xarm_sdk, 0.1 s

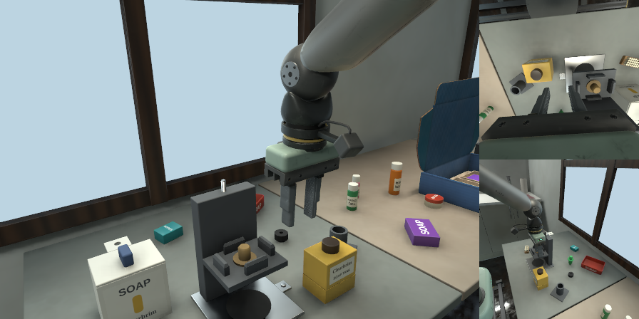R 391 21 160, 7 -1 -100, 0 100 -1, 37. Camera 38 348 413, 81 -50 -31, -54 -84 -4
arm.set_servo_cartesian([391.4, 20.7, 160.4, -179.7, 4.1, -180.0])
arm.set_gripper_position(284)

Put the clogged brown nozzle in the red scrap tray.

arm.set_servo_cartesian([405.3, 68.9, 168.7, -180.1, 6.1, -180.0])
